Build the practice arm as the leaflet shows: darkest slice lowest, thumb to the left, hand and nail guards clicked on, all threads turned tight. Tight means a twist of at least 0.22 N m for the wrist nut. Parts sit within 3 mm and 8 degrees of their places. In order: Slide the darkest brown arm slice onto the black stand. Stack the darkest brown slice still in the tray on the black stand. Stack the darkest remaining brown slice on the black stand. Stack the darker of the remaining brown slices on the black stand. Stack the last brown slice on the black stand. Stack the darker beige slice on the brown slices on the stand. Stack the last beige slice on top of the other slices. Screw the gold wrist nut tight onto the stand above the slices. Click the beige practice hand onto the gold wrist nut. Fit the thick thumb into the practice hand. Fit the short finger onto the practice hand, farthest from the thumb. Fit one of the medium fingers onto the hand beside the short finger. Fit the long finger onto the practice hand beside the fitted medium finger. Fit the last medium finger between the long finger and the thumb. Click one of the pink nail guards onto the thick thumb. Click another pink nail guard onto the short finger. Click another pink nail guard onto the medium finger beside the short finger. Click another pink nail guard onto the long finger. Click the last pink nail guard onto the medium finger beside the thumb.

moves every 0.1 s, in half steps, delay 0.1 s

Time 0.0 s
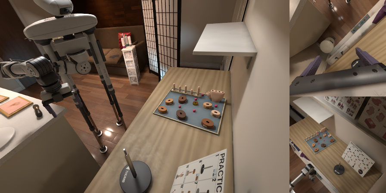C537 R393598369500600500586499551110e314553412

hold
R500494500
R500480500e500482500
R500464500e500464500
R500452500e500454500
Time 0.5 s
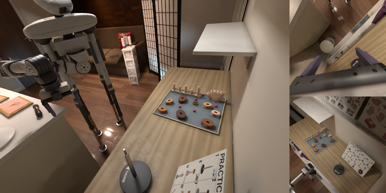C537 R393595369500600501586500551110e314552412

R500454500e500456500
R500464500e500460500
R500480500e498474501
hold
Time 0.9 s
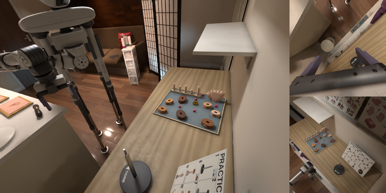C537 R393587369500600500586500551110e315542412

hold
hold
B504502506
B512508519
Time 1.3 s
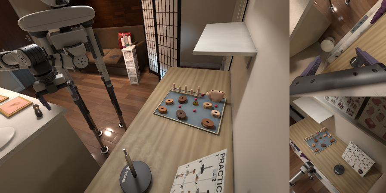C537 R393586369500600500586499551110e314541412

B522515536
B532522550
B538526561
B541529566
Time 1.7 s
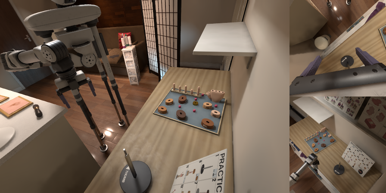C537 R421586371500600500580499561110e333541405

B541529566
B538527561
B531522551
B522515536
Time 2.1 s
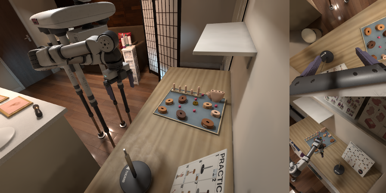C537 R468587380500600501567500574110e375541398

B511507519
B507503506
B512503500
B519504499
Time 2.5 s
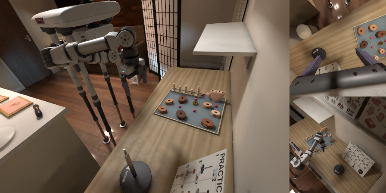C537 R480586384500600500563500578110e391541397

B517504500
hold
hold
hold
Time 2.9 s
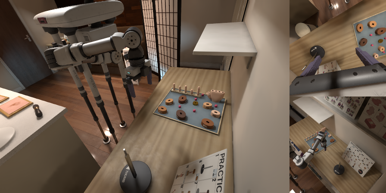C537 R485587381500600501563500578110e397541394

hold
hold
hold
hold
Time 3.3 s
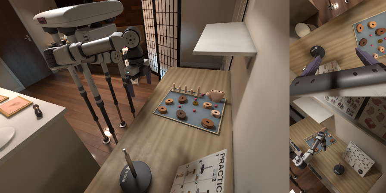C537 R485586382500600501563500578110e396541395

E492501
E471503
E438505
E404508
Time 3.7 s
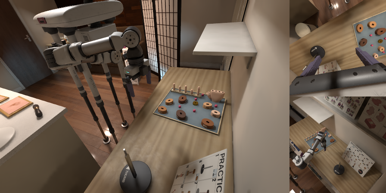C537 R485586382500600501563500578110e396541395

E377511
E363512
E364512
E380511
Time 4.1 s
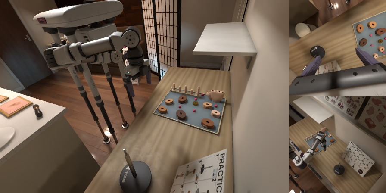C537 R485586382500600501563500578110e396541395

E409508
E445505
hold
hold
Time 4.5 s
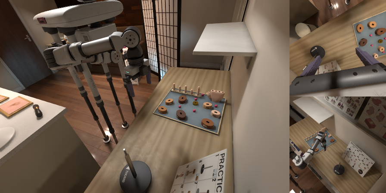C537 R485586382500600501563500578110e396541395

hold
hold
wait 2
R520506510494506499463
R542518520486512496500
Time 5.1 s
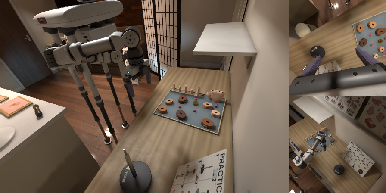C537 R485586382500600501563500578110e396541395

R558544528481516493500
R563566531477520491500
R565580532476520490500
R563584531476520490500
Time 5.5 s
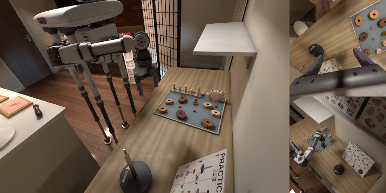C537 R495595387503599488572506570089e403539392

R561584530477520488500
R561584530478520487500
R561584530479520485500
R561584530479520485500
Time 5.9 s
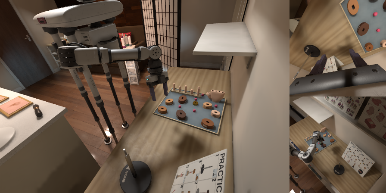C537 R508612393507595470582512557073e418540388

R560584529479518485500
R560584529477518484500e608554488
R560586529478518482500
R561586530478518482500
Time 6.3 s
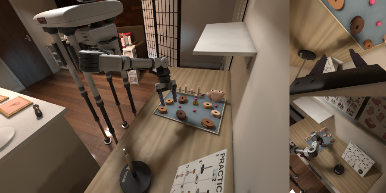C537 R521630399511588454590511543073e440548385

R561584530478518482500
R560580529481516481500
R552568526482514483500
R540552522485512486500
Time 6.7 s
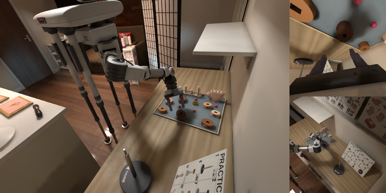C537 R534648406515579440595505530073e463562387

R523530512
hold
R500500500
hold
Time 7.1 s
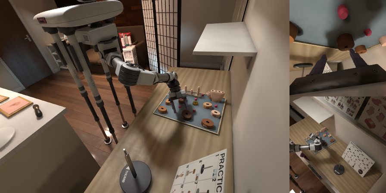C537 R539655408516573434597501524073e472570391

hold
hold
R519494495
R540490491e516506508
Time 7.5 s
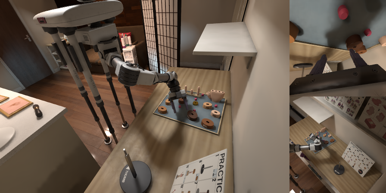C537 R539655409516573434597501525073e472570391

R560494489498502499500
R567504486
R561506488501502498500
R547506491
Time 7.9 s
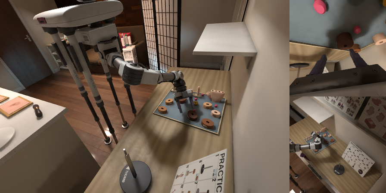C537 R550654406516573433597501524073e478571394

R526502495
hold
hold
R500500500
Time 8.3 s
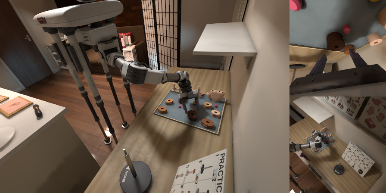C537 R556655405516573434597500523073e481572396

R500504500
R500520500
R502536501
R502542501
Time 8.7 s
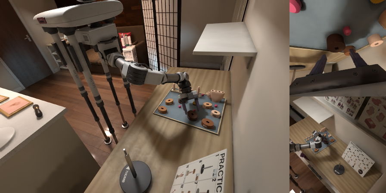C537 R556658405516573434597500523073e481573396

R500538500
R498522499
R500508500
hold
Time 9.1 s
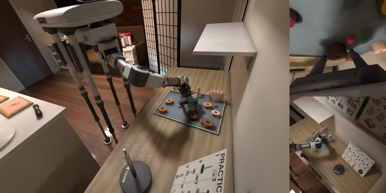C537 R556664405516573434597500523073e483577397

R500500500500500500460
R500500500500500500460
R500500500500500500460
hold
R500500500500500500460
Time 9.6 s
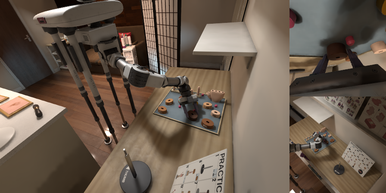C537 R556664405516573434597500523057e483577397

R500500500500500500490
R500500500500500500490
R500500500500500500490
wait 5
R493470496500502500500
R487438487500504500500
R469418470500508500500e460454474
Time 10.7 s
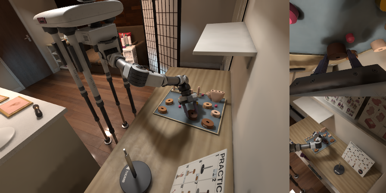C537 R556660404516573434597500523057e482576397

R452418455502510501500
R442422444502512501500
R438428440502512501500
R433434437500512500500
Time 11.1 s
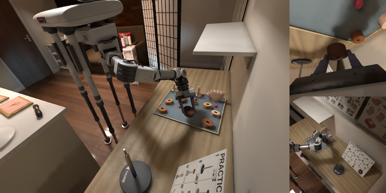C537 R546643395511574434599500515057e471565390

R432436434500512500500
R432438434500512500500e419460484
R431442433500512500500
R429446432500512500500
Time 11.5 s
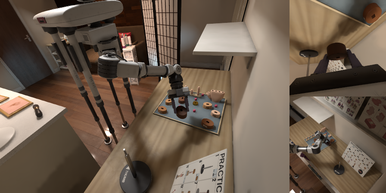C537 R532630381505574433600499507057e454555386

R428444429500512500500
R427448431499512502500
R428450429499512502500
R427452428500512500500
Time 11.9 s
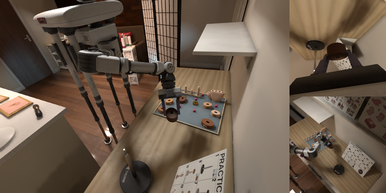C537 R516619366499574433600500499057e436546385

R427452428500512500500e417496506
R425454427500512500500e418516505
R425458427497512501500e427508510
R425460427497512501500
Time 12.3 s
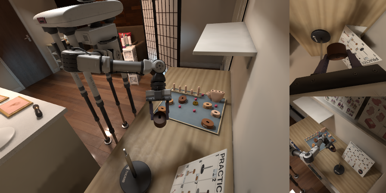C537 R501609351494575434599499490057e418544387

R423462426497512501500
R424466424498512499500
R422470423498512499500
R422474423497512501500
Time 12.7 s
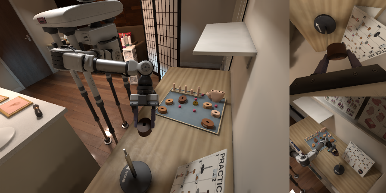C537 R485602335488574433598499482057e406541391

R421480425497512501500e461504514
R431490436497510501500
R447500448498508499500
R471500471
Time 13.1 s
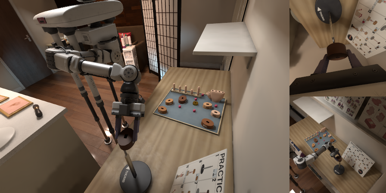C537 R470599321483573434597499474057e398542394

R490500489
hold
R500500500
R500502500
R500514496502504501500
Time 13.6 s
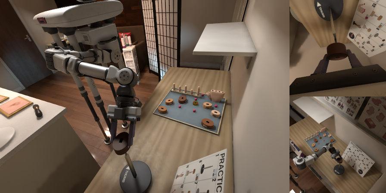C537 R467599318482573434596499473057e396542394

R500526493501506503500
R500528493
R499528497
R500540500
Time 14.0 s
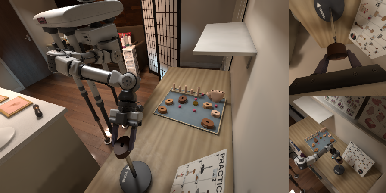C537 R467604317479573434595500470057e398544393

R500558500
R500580500
R500596500
R500604500e507560485
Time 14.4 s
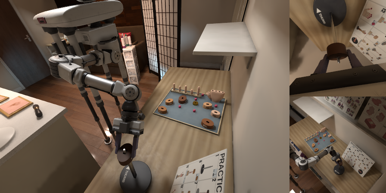C537 R467617317480573434596500470057e399550391

R500604500e505564487
R500604500
R500604500
R500604500
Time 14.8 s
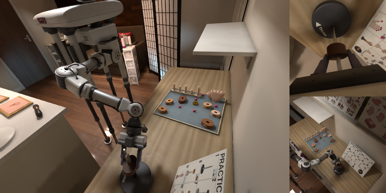C537 R467640317480573434596500470057e401562388

R498600499
R500582500
R499560502
R500534500501500498500
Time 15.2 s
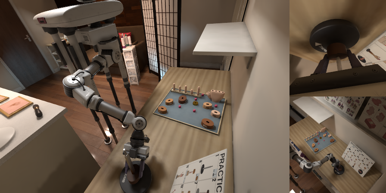C537 R467659317479572434596500470057e404574386

hold
hold
R500504500500500500511
hold
hold
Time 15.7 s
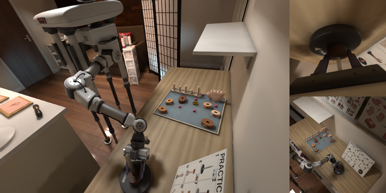C537 R467661317480572434596500470057e405576386

hold
R500498500
hold
hold
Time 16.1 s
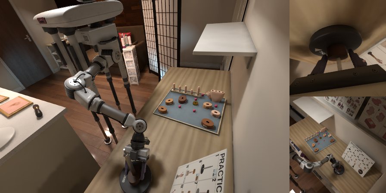C537 R467662317480572434596500470068e405576386

hold
R507476523e492490502
R515452549501500498505e486478503
R528442570503504499500
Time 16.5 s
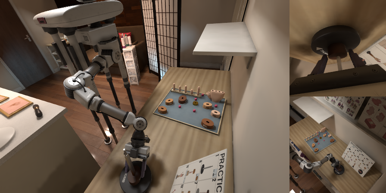C537 R468658320480573434596500471068e404576386

R540446585503506499500
R552456592503506499500
R556466597503506499500e535496488
R560472599503506499500
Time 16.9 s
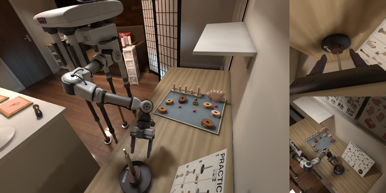C537 R477648338479574436594499467073e405570386

R561476597503506499500
R561480597503506499500
R562484598503508499500e576498485
R564486596503508499500
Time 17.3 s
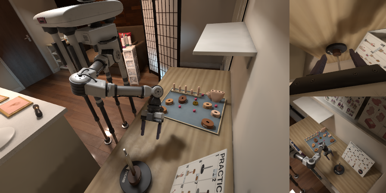C537 R489643358477575438593499463073e416570383

R565488597504506500500e610442496
R565492597504506500500e621412505
R564490596503506499500e623430516
R565494597503506499500e613458521
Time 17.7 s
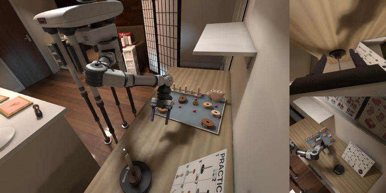C537 R503641378474576441591499459073e438561382

R564496596503506499500e611462529
R565500597504506498500e609478535
R566500596504506498500e601494537
R566504596503506499500e603496546
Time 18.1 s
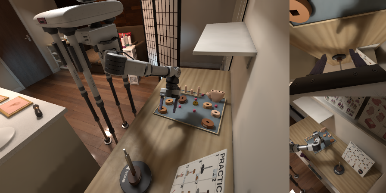C537 R517640399472578443589499455073e461553388

R564508596503506499500e598504550
R565510597503506499500e594512554
R564514596503506499500e594504565
R565520595503506499500e586510566
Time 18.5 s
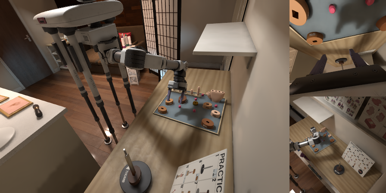C537 R530642419470578446587500451073e482554398

R566524593504506498500e581528567
R561534593503506499500
R560540587503506499500
R549544574503506499500
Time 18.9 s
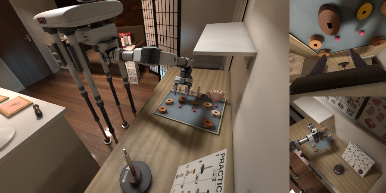C537 R543647439468579448585500447073e500559413

R535542554
R518526529
R507510511501500498500
hold
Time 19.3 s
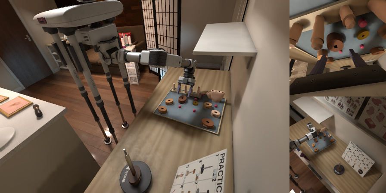C537 R549654448466580450584501445073e509568423

hold
R497520501500502500500
R496538502498504499500
R496548502498504499500
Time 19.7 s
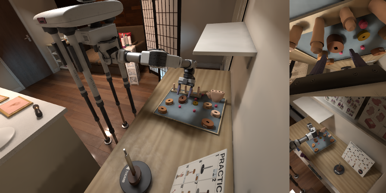C537 R549657449466580450583500444073e509568423

R499542502
R500526500
R500508500
hold
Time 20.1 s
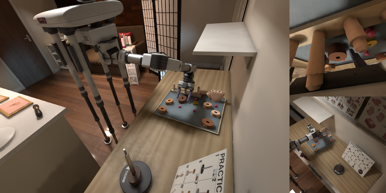C537 R549664449466580450582500443073e510574425

R500500500500500500460
R500500500500500500460
R500500500500500500460
hold
R500500500500500500460
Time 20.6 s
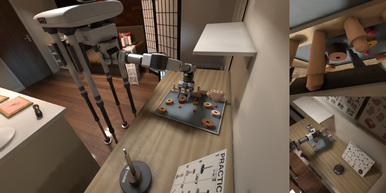C537 R549664449466580450582500443060e510574425

R500500500500500500460
R500500500500500500490
R500500500502500501490
R500500500502500501490
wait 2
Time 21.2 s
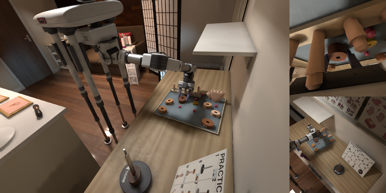C537 R549664449466580451582500443055e510574425

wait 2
R495468492
R490436482501498498500
R477416461501496498500
R462418442500494500500
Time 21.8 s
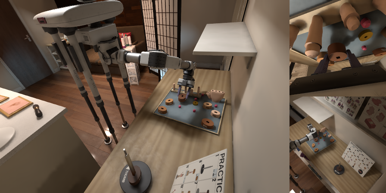C537 R548656446467581451583500444055e508569422

R453424427499494502500
R450432421499494502500
R448438415499494502500
R448440415500494500500
